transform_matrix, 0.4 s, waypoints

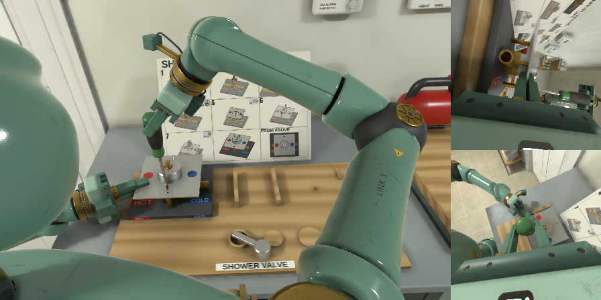R 498 -31 265, 14 62 -77, 98 -21 1, 32. L 529 33 76, 42 -91 0, 0 0 100, 4. Base. Camera -15 -179 599, 78 2 -62, -1 -100 -5
right matrix: 0.154 0.978 0.141 0.498 0.757 -0.209 0.620 -0.031 0.635 0.011 -0.772 0.265; gripper: 0.032
left matrix: 0.906 0.002 0.423 0.529 0.423 -0.001 -0.906 0.033 -0.002 1.000 -0.002 0.076; gripper: 0.004
base: 0.000 0.000 0.000

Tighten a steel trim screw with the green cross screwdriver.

right matrix: 0.161 0.978 0.132 0.498 0.756 -0.208 0.621 -0.031 0.635 0.000 -0.772 0.259; gripper: 0.000
left matrix: 0.906 0.002 0.422 0.528 0.422 -0.002 -0.906 0.033 -0.001 1.000 -0.003 0.077; gripper: 0.000
